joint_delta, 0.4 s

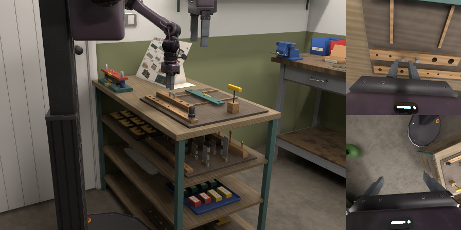R joints 11 129 -3 129 -70 36 130, 337 -372 1235, 0 0 -100, 0 100 0, 110. L joints 69 70 -102 105 -61 -15 -37, 375 338 912, 0 0 -100, 35 -94 -1, 26. Torso joints 881. Base. Camera 80 -1381 1361, 17 93 -33, 98 -17 1

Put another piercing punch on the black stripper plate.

L500502500501501500499500
